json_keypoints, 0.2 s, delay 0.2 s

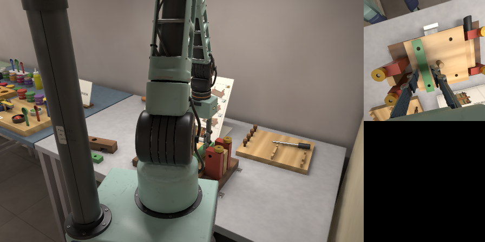R 412 -14 961, 1 0 -100, 34 94 1, 40. Base. Camera -458 -131 1500, 87 18 -45, 20 -98 0
{"arm": {"points": [411.5, -14.7, 1081.3, 402.2, -42.3, 961.1, 422.2, 13.8, 961.4]}, "base": [0.0, 0.0, 0.000]}

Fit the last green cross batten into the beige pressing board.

{"arm": {"points": [411.6, -14.6, 1096.0, 402.0, -42.2, 975.9, 422.0, 13.9, 976.2]}}
